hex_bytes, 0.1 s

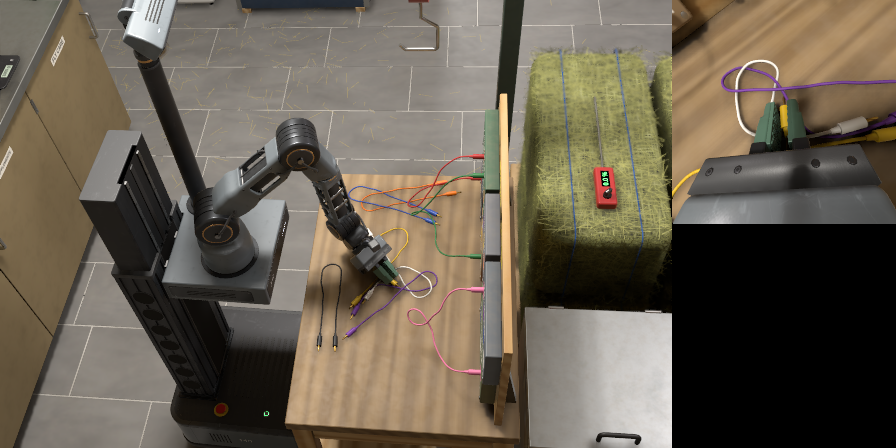R -39 1788 1179, 61 52 -60, -69 -2 -72, 12. Base. Camera 1812, -8 79 60, 99 10 0

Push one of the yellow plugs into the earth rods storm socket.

800800800800800800FFF800800800
